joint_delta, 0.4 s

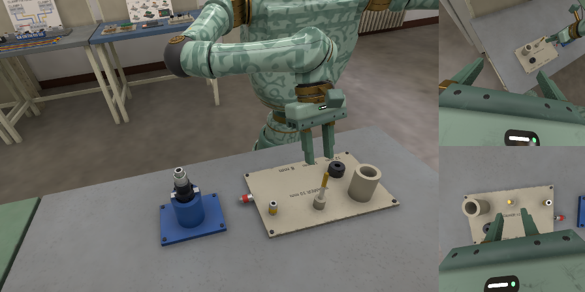R joints 87 33 -79 100 -146 100 21, 560 -124 997, 36 8 -93, 23 -97 0, 36. L joints 80 59 -30 129 127 -115 -110, 437 225 1224, 56 -38 -73, -55 -84 2, 110. Torso joints 329. Base. Camera 943 -341 1363, -78 2 -62, 9 99 -9

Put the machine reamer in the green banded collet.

R453473492438482441500500 B500500500
